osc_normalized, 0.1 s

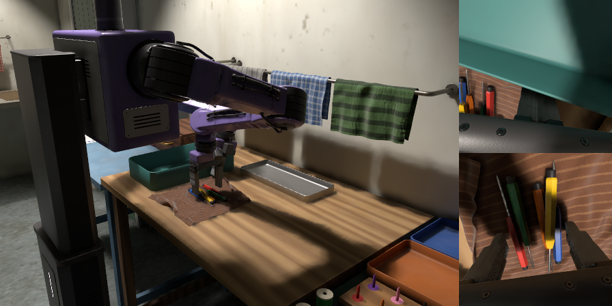R 328 23 35, 0 0 -100, -100 0 0, 79. L 437 125 24, -30 0 -95, 95 -1 -30, 3. Base. Camera -330 -939 536, 58 75 -32, 79 -62 -1

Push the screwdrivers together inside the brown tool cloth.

[0.001, -0.001, -0.024, 0.000, 0.000, 0.000, -0.68, 0.000, 0.000, 0.000, 0.000, 0.000, 0.000, 0.91, 0.000, 0.000, 0.000]
